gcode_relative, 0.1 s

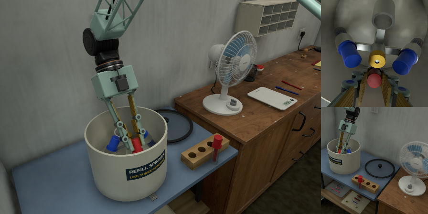R 756 140 182, -50 1 -87, -2 -100 0, 29. Camera 262 418 658, 67 -53 -52, -62 -79 0

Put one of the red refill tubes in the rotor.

G91 G1 X0.0 Y0.0 Z0.0 A0.0 B0.0 C0.0 S45.6
